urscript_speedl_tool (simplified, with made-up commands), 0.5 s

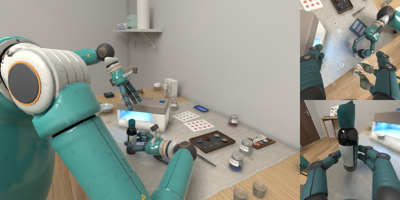R -64 407 660, -79 17 58, 59 0 81, 35, tips 0 -28 146, 12 24 146, -12 25 147. L -64 275 734, 49 85 -19, -11 -15 -98, 126, tips 0 76 145, 12 -74 147, -12 -74 147. Base. Camera 1226, 0 33 94, 100 -1 0

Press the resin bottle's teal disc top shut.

right: speedl(in_tool([0.000, 0.000, 0.000, 0.00, 0.00, 0.00]), a=5)
right: rq_move(214)
right: set_thumb([0.000, 0.014, -0.005])
right: set_index([0.000, -0.010, -0.002])
right: set_middle([0.000, -0.008, -0.003])
left: speedl(in_tool([-0.005, -0.010, 0.021, 0.00, 0.00, 0.00]), a=5)
left: rq_move(0)
left: set_thumb([0.000, 0.000, 0.000])
left: set_index([0.000, 0.000, 0.000])
left: set_middle([0.000, 0.000, 0.000])
set_base([0.000, 0.000, 0.000])
